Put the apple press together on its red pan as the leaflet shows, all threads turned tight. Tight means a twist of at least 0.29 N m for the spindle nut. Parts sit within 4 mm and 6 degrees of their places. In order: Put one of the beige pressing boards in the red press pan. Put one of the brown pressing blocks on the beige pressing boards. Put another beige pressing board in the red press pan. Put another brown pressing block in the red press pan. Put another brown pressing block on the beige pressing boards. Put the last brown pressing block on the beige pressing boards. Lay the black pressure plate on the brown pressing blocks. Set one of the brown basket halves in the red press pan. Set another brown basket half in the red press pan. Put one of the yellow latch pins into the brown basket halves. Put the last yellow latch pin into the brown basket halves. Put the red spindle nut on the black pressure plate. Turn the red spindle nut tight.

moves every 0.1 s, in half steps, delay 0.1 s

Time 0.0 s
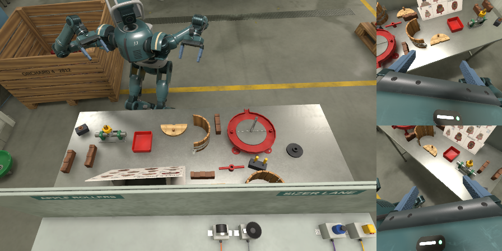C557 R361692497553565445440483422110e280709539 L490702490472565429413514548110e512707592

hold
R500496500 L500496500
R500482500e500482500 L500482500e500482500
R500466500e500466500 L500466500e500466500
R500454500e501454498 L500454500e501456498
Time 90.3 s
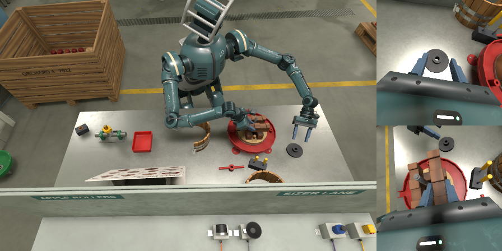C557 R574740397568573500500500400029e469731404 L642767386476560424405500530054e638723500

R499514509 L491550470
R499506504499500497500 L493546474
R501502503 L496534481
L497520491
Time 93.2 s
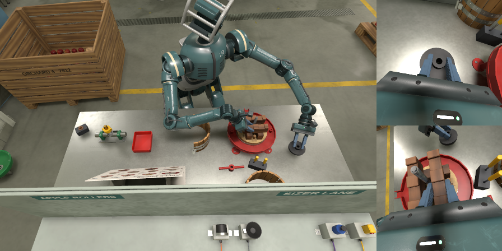C557 R574745398569572499500499400030e467734405 L640771380476561424405500531031e635725493

R500504500
hold
hold
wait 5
R500502500500500500510
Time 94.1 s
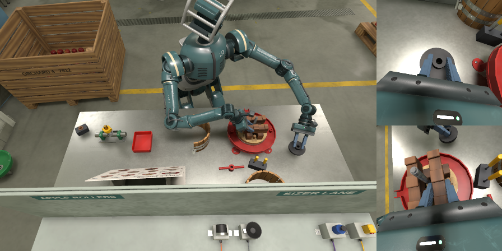C557 R575745398568574499500499400029e468733404 L640771379476561424405500531031e635725493

R500502500500500500508
hold
hold
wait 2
R490476501
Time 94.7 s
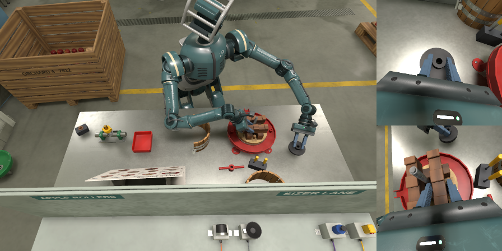C557 R575745398568574500500499400037e468733404 L640771379476561424405500531031e635725493

R481452500
R478446500
R482454502
R490472501
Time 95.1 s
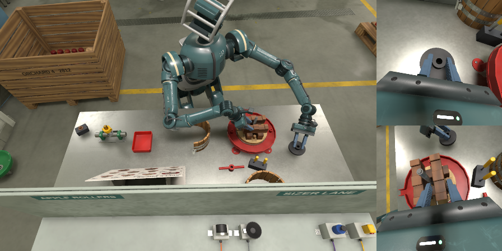C557 R571736398568574499500499400037e467729403 L640771379476561424405500531031e635725493

hold
hold
hold
hold
Re485470490
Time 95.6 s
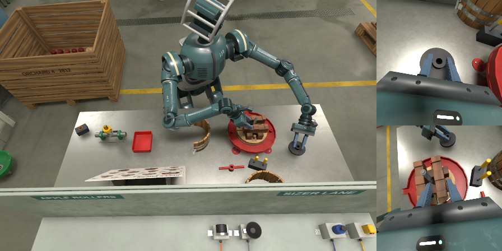C557 R570734398568574499500499400037e467728402 L640771379476561424405500531031e635725493

Re475442484
Re475432484
Re477432487
Re482430491
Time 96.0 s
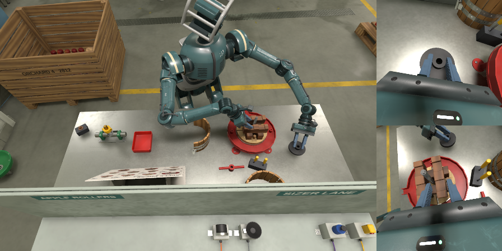C557 R571734398568574499500499400037e461715399 L640771379476561424405500531031e635725493

Re484432495
Re489432498 Le501498498
Re492428502
R499500502499500502500e495432504
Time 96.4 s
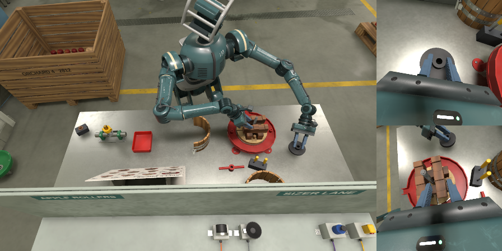C557 R570734398568574500500499400037e458699399 L640771379476561424405500531031e635725493

Re503434507
Re503434509
Re504436512
Re509436515
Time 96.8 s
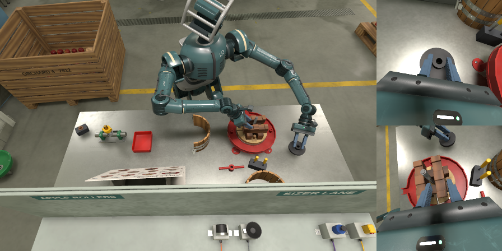C557 R570734398567574499500499400037e459685401 L640771379476561424405500531031e635725493

Re509446515
R498500499
hold
hold
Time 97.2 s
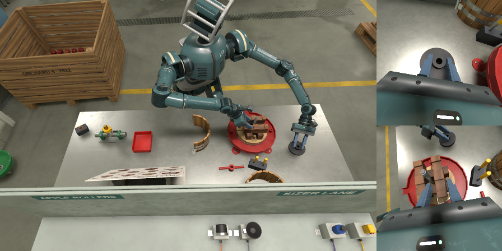C557 R570734398567574499500499400037e460678402 L640771379476561424405500531031e635725493

hold
R486490500501492498497 L491476513
R469482499501482496500 L480454527498504499500
R454478497501474496500 L471432541498506499500
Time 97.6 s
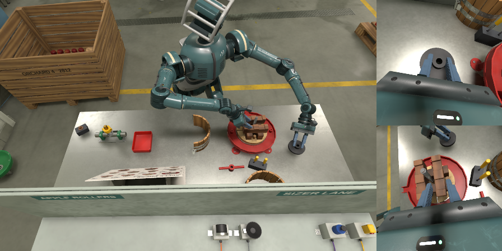C557 R567732398568573504506499400034e456681402 L638766382475560424405500531031e638722497

R448478495501470496500 L463422550500506500500
R444488494502468494500 L462414554500508500500
R441498495502466494500 L459412555500508500500
R439510494502466494500e459536504 L459414555500508500500
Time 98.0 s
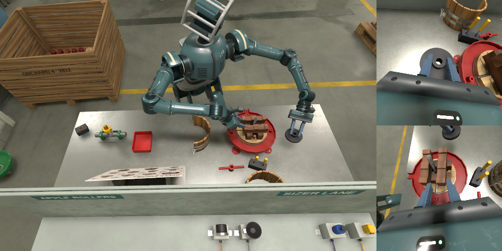C557 R555730397568570520529499404034e445691402 L630749393471561426407500536031e643714509

R438520496502464494500 L456418553499510502500
R437524495503464495500 L448426550497516501500e508470536
R435524493503464495500 L438436548498522499500
R435524493503462495500 L424446546500528500500
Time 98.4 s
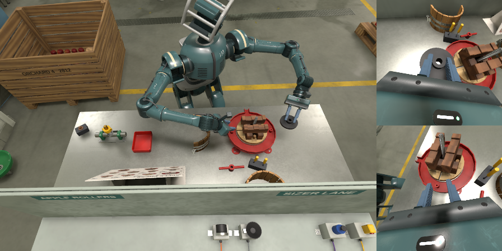C557 R541734395563567540553500415034e438698403 L619734404463560429411500546031e645708518

R435524493503462495500 L417456544500534500500
R435524493503464495500 L417462539500536500500
R433526492505464496500 L421464537500534500500
R435524493505466496500 L430468533500528500500
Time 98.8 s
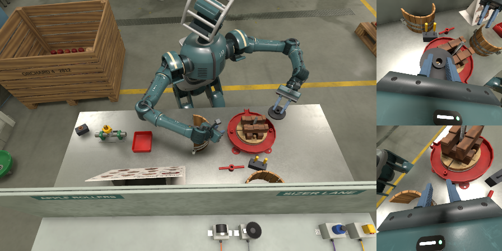C557 R527740394552563558575500433034e436704403 L601725413447561441426500567031e645706518

R439522494504468498500 L446476527500522500500
R448518495504472498500 L464484519499516502500
R460514495503478499500 L476490511499510502500
R473512497501484498500 L490494505500506500500
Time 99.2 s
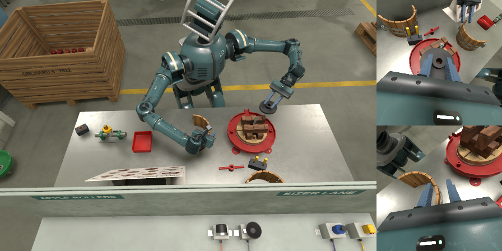C557 R515744392540560569587500450034e437707403 L592722417440561448434500575031e645706517

R482508498500490500500
hold
hold
R499498502500500500500
Re501494498
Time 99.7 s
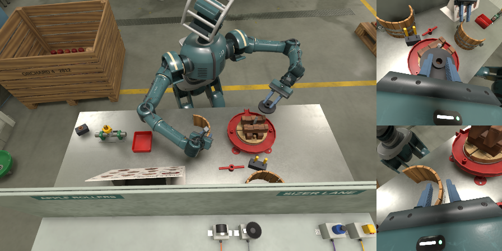C557 R513745392537560571589500454034e437707403 L592722417439561449435500576031e645706516

R500500500
hold
hold
hold
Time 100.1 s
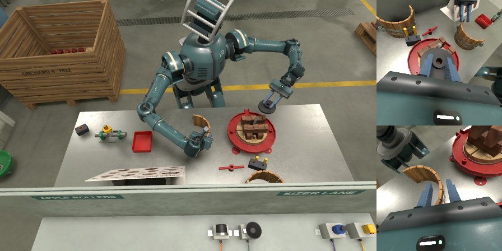C557 R513745392537560571589500454034e437706403 L592722417439561449435500576031e645706516

R503516509 L483500486
R508532517 L465502470499500502500
R509544523 L450502456e492494450
R511546524 L445502452499500502500
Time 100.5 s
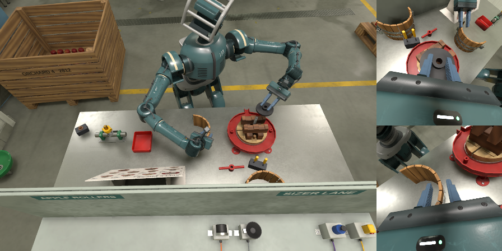C557 R515751395537560571589500454034e437709403 L585723411439560449435500576031e644706509

R507540522 L452500459
R506530516501500498466 L465502470499498502500
R503516509 L484506485
R502506504 L496514495499500502500
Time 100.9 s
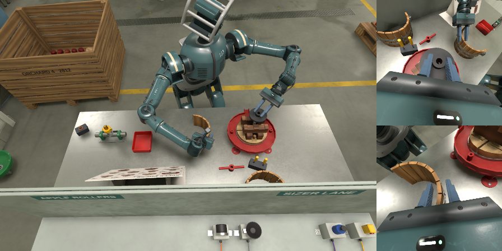C557 R516758399537559571589500454023e437712404 L577724405439560448435500576031e641706501

L502518501
L502516501
L500514500
L499510502
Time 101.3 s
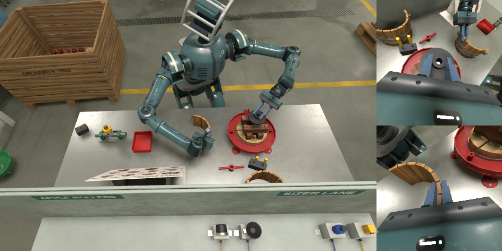C557 R516758399537560571589500454012e437712404 L577728405438559448435499576031e641708501

hold
hold
L500498500
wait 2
R500484500 L500510500
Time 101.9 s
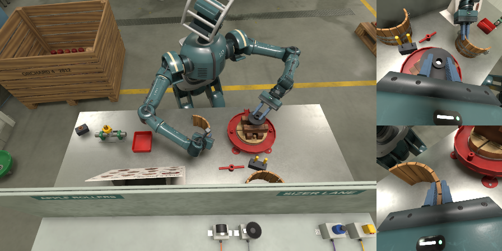C557 R516758399537560571589500454012e437712404 L577729405439560448435499576031e641708501

R500468500 L500524500
R500460500 L502532501
R498464499e494478501 L502528501
R498478499e497486501 L500520500
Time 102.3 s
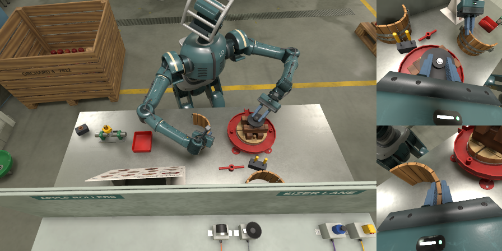C557 R516751399537560571589499454012e436709404 L577735405439559448435499576031e641711502

R500492500502500501500e500494500 L500510500
L500504500
hold
hold
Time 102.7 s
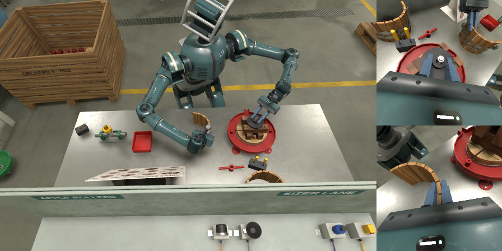C557 R516750399537560571589500454012e436708404 L577737405439559448435499576031e641712502

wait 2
R507474500502506501500 L500502500500500500515
R514448497502512501500
R523422494500518500500
R529408492500520500500
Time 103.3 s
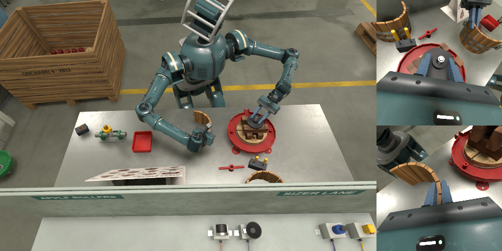C557 R518743398541560569586500449012e435705404 L577737405439559448435499576046e641712502

R532396492502522501500
R532396492502524501500 L502496501
R532394492501524498500e501456503 L507478507
R530396491501524498500e502452504 L516458515
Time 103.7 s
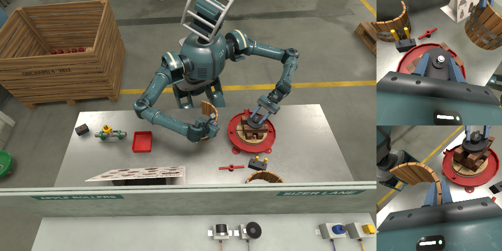C557 R525721396552560560575500434012e435697404 L578736405439560448435499576046e642711503

R532398492502524501500 L524450523
R533402490502524501500 L529454529500500500488
R536414488500526500500 L540472541501500498500
R539432487500530500500 L550488552
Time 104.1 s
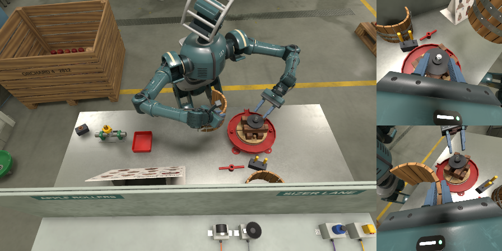C557 R532700394563560550562500422012e437687405 L583727410439560448435499576039e644708510

R542458487501534498500 L559498563
R542480487501534498500 L567500573501502498500e507492588
R543494485502534501500 L571502575
R544498483502536501500 L567500570501500498500
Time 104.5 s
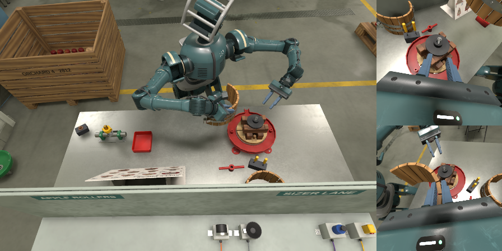C557 R542692391573560532540500408012e438683405 L597726424439561448435500576034e645706528

R544502483502536501500 L552502556501500498500
R543500485500536500500 L535500537
R543500485500536500500 L518500519
R543498482502536501500
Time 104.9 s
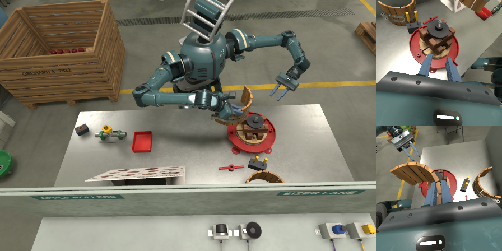C557 R551692387579560510513499401012e440678406 L608726435440561448435500576034e644705538

R543498482502536501500e523458513
R541498484500536500500
R540498486500536500500
R539498485501536498500
